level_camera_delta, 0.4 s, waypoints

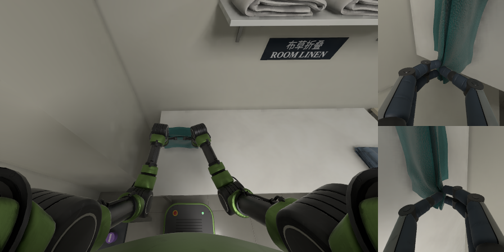R 45 823 479, -2 77 64, 3 -64 77, 0, tips 0 -5 141, 12 11 146, -12 10 145. L -161 822 484, -2 77 64, -3 64 -77, 0, tips 0 5 141, 12 -8 144, -12 -11 146. Base. Head 0 55. Camera 1802, 0 82 57, 100 0 0

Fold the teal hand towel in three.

R500536446503500500500t500519488i500479489m500480490 L499536447504500500500t500481488i500518491m500521490 B500500500 E499500
